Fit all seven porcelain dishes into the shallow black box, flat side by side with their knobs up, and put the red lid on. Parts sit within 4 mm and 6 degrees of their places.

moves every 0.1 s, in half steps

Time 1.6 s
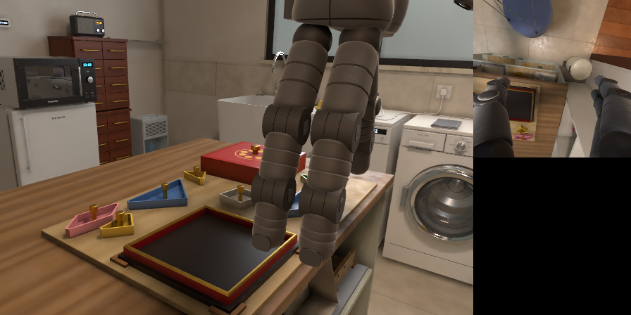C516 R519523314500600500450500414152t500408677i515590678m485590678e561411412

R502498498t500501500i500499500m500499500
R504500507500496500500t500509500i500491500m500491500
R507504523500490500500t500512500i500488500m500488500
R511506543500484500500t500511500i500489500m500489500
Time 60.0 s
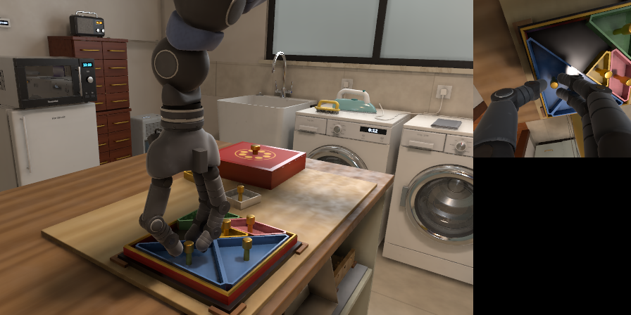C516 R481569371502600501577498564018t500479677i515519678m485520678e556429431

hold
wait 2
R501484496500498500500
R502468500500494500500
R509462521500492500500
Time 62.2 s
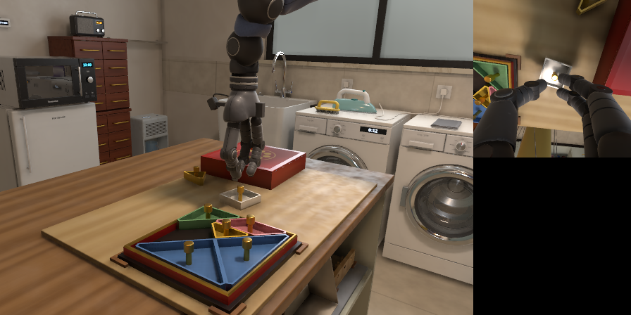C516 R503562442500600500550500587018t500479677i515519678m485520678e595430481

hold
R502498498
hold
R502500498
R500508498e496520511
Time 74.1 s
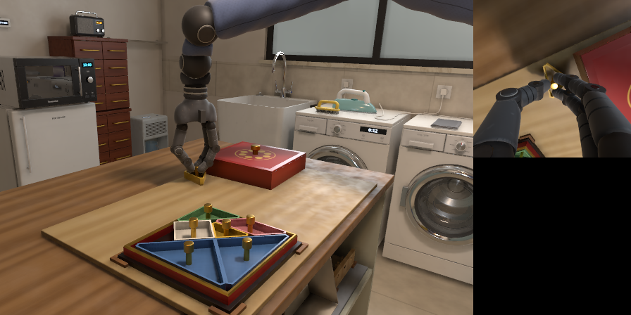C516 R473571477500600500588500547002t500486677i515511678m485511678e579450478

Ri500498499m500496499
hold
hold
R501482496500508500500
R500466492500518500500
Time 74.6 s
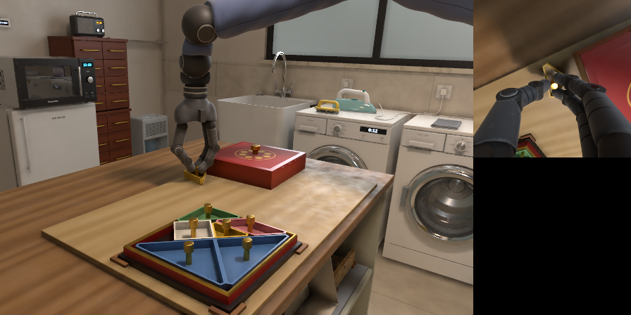C516 R473571477500600500589500546002t500486677i515511678m485510679e579450478

R500454471500528500500
R498452445500536500500
R494462419500538500500e481490478
R493476401500538498500
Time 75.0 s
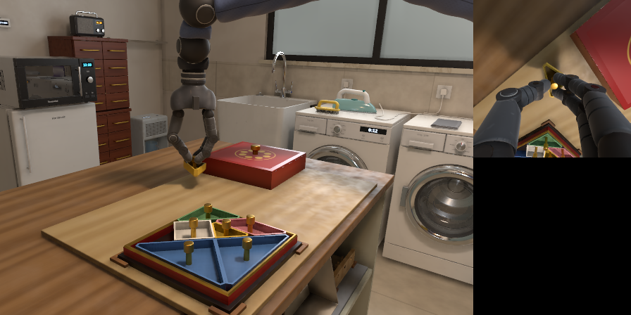C516 R473562469500600500597500524002t500486677i515511678m485510679e579446476

R493486393500538498500
R494494391500540498500
R494496391500538500500e466502465
R494496391500538500500e465488454
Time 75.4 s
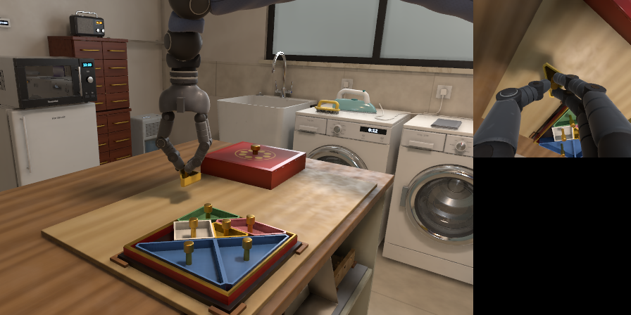C516 R471560443501600500600499491002t500486677i515511678m485510679e573446470

R494496389500538498500e464500457
R494496389498538498500e462510459
R492498391498540500500e464494450
R494498391500540500500e464494449
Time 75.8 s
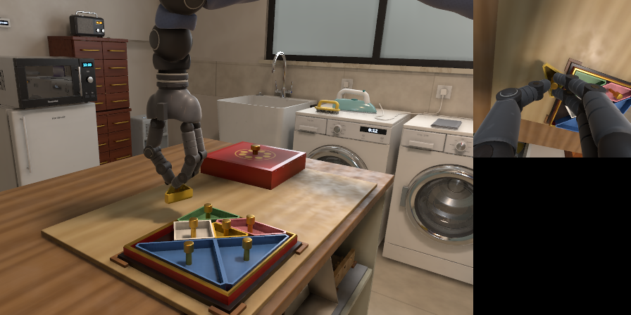C516 R469560419501600500592499462002t500486677i515511678m485510679e565444460

R496496390500538500500e461510453
R495498395498538500500e464518457
R494500409498538498500e468502450
R496500425498536498500e474498455
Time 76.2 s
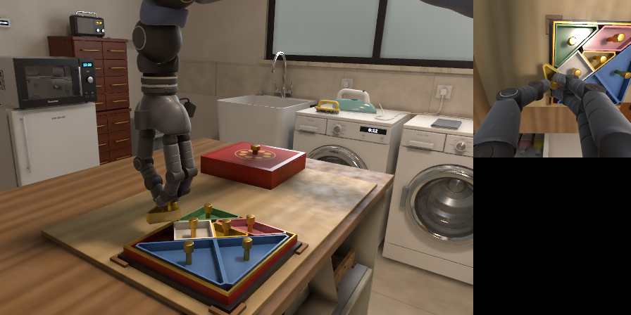C516 R467560398501600499579499439002t500486677i515511678m485510679e558444449

R496502446498530500500e480508474
R499506466498522500500
R500504484500512500500
hold
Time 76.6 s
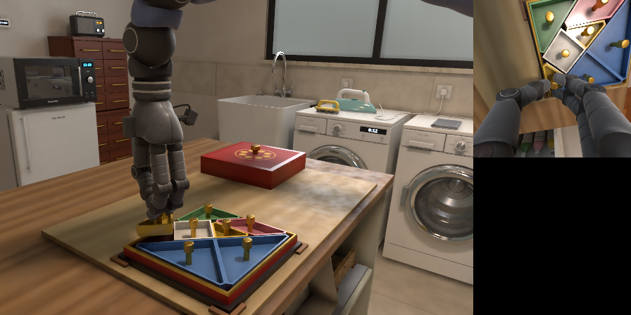C516 R467561388502600499565498424002t500486677i515511678m485510679e555445445

hold
hold
R502500498498498502500
R502504498499498504500
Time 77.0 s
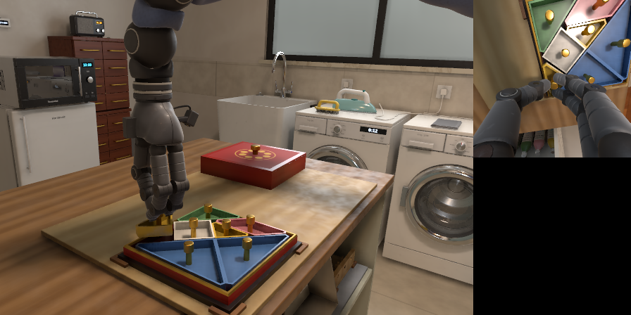C516 R467562388501600498565498424002t500486677i515511678m485510679e555446446

R502506498
R502508498500500502500
R502512498
R502516498
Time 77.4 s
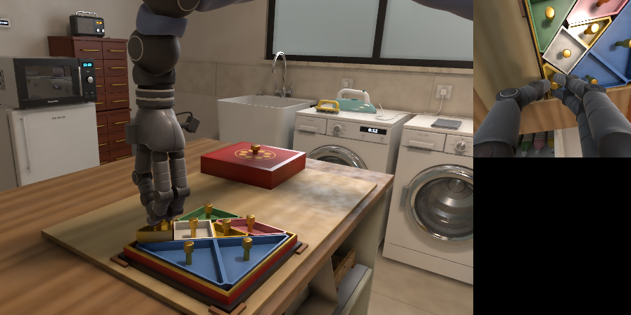C516 R467564388499600498565499424002t500486677i515511678m485510679e556447447

R502516498
R500514498
R500510498
R502508498
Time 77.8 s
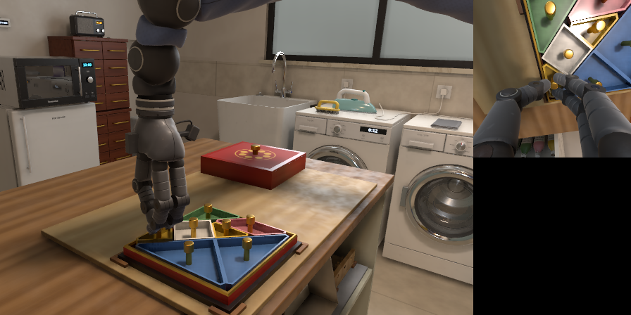C516 R467568388499600498565499424002t500486677i515511678m485510679e555449448

R502504498
R502502498
Rt500501499i500501500m500499499
Rt500496500i500505500m500505499
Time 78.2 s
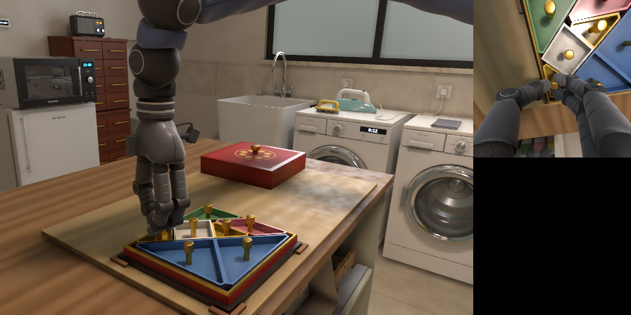C516 R467569388499600498565499424003t500486677i515511678m485511679e555450448

Rt500493500i500508500m500509499
Rt500493500i500508500m500509500
Rt500496500
hold
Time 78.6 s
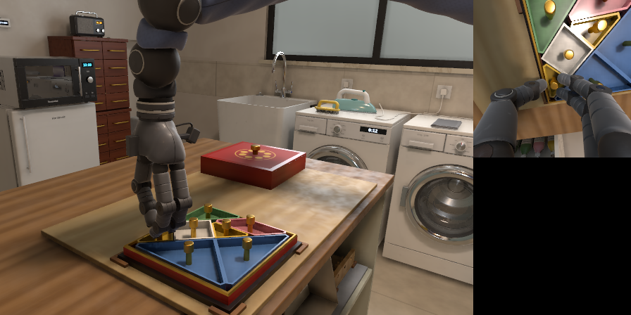C516 R467569388499600498565499424018t500479677i515520678m485520678e555450448

Rm500501500
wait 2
R501484496
R502466498
R504450507
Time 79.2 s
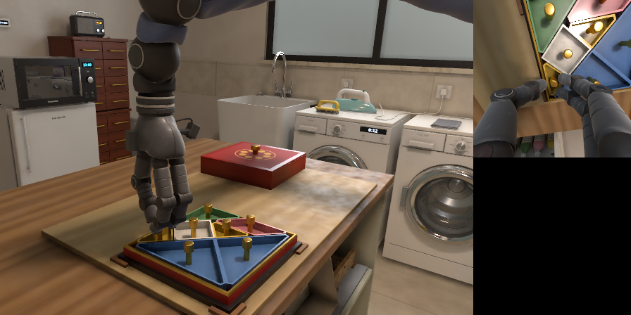C516 R467566388499600498565499424018t500479677i515520678m485520678e555448448

R509440521t500495500i500504500m500504500
R520444545t500492500i500507500m500507500e530466524
R530456569t500493500
R535470584
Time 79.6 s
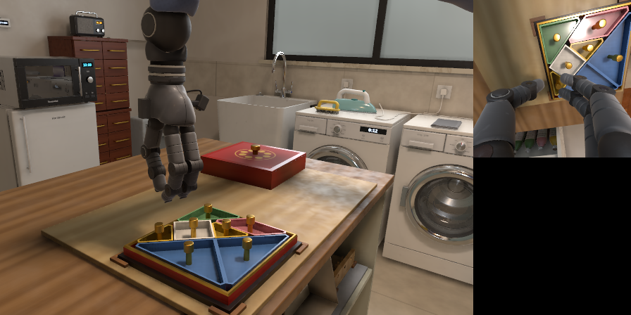C516 R471554398499600498565499424030t500473677i515525678m485525678e563441455

R538484590502498498500
R539492592
R536496590e549494553
R539498592e550496552
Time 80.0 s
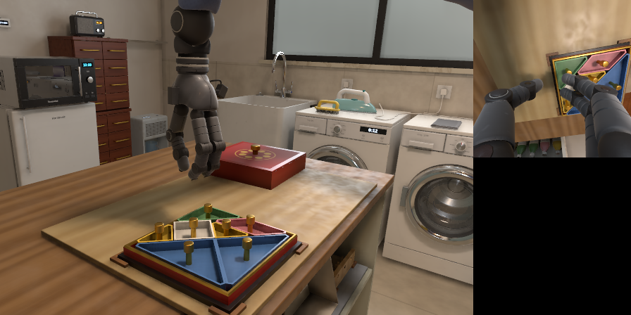C516 R478552417499600498566499425033t500471677i515527678m485527678e575438468

R539496592e550500552
R539498592e550502550
R538498590e549502546
R538498590502500500500
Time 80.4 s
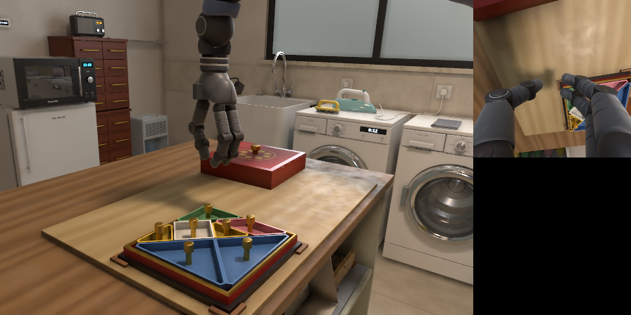C516 R487553438500600498566499425033t500471677i515527678m485527678e588438480

R539496592
R539498592
R539498592e546502533
R536496590
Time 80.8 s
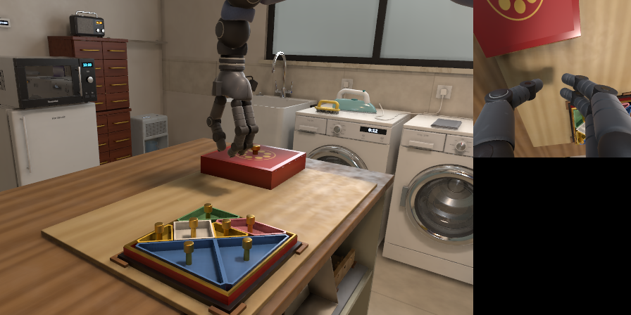C516 R497553462500600499566499425033t500471677i515527678m485527678e600438489

R536496590
R539498592
R539498592502498500500e540502524
R538496590e535502521
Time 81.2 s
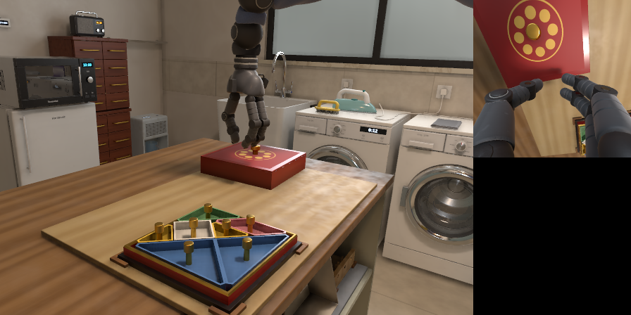C516 R505553483500600499567499426033t500471677i515527678m485527678e611439496

R537496584504500499500
R532500573
R526500560
R518502543
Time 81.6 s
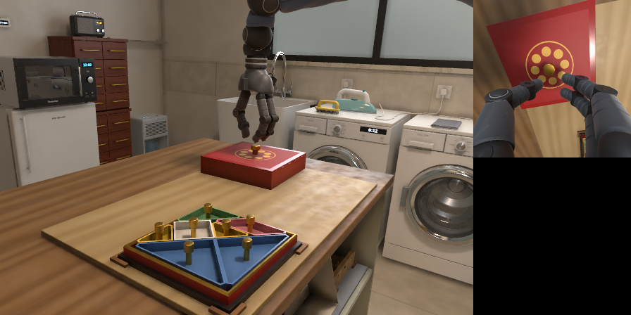C516 R512553500500600500567500426033t500471677i515527678m485527678e619440500

R512504528
R506502511
hold
R501496496
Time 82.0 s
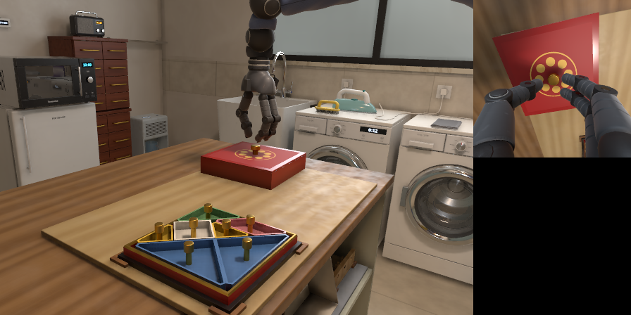C516 R514554504500600500567500426033t500471677i515527678m485527678e621441501

hold
hold
R502506498
R500518498
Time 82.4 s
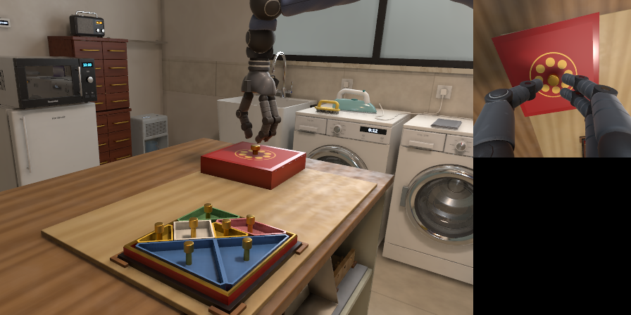C516 R514555504500600500567500426033t500471677i515527678m485527678e621441501

R499528496e488516501
R501530496
R501524496
R502518498
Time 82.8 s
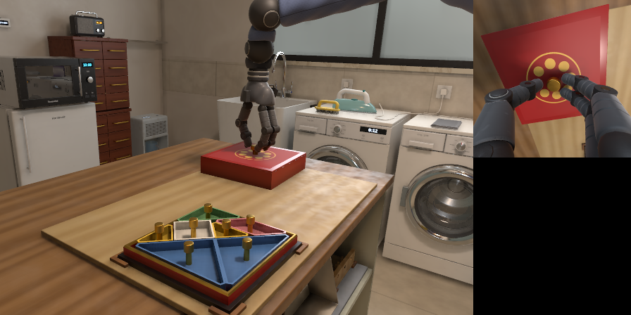C516 R513562504500600500567500426033t500471677i515527678m485527678e619444502

R502508498
hold
hold
Rt500505500i500495500m500495500
hold
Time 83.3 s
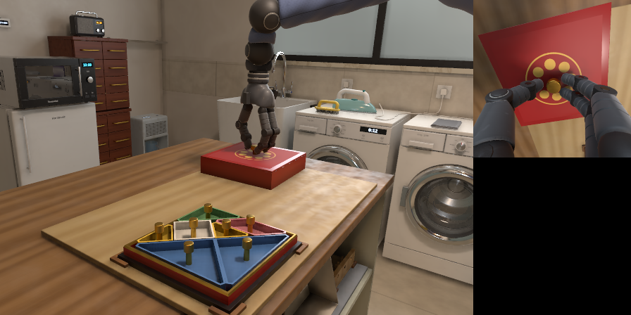C516 R514563504500600500567500426032t500472677i515526678m485526678e619445502

Rt500505500m500495500
Rt500505500i500495500m500495500
Rt500505500i500495500m500495500
Rt500505500m500499500
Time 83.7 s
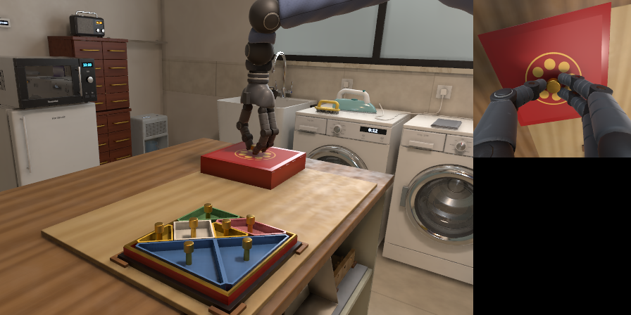C516 R514563504500600500567500426020t500478677i515520678m485521678e619445502

Rt500499500i500495500
Rt500505498i500497499m500495498
Rt500509496i500494497m500491497
Rt500511496
Ri500494498
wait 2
R501482496
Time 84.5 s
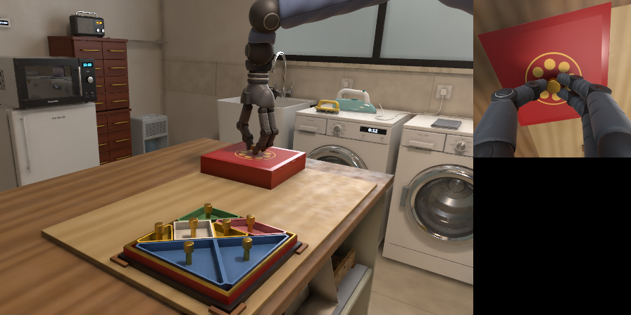C516 R514563504500600500567500426016t500480676i515518678m485519678e619445502

R501464496
R499442488t500510496i500493497m500491497
R497428478t500512496i500491497m500490497
R492424455500500498500t500513495i500490496m500489496e487464478
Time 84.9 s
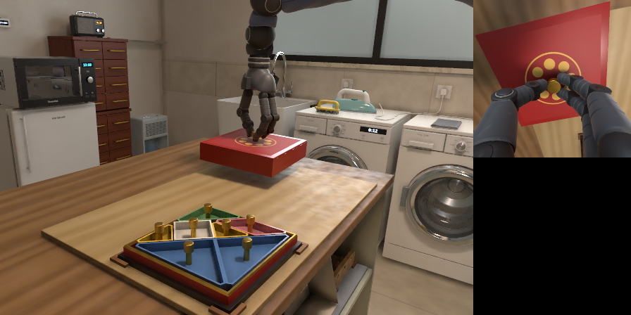C516 R513552502500600500567500426016t500480676i515518678m485519678e621440501

R486432429e480464474
R482450410500502498500e474474475
R482470401e471486478
R481482398e467492481
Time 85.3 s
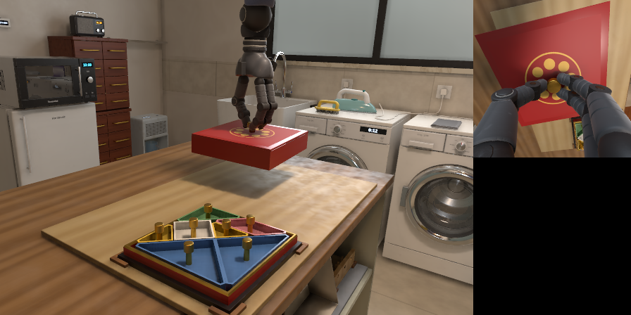C516 R509542481501600500566500425015t500481676i515518678m485519678e616433495

R481490396e463498480
R481494394e460498478
R481496394498502500500e458500477
R483494393e456500475
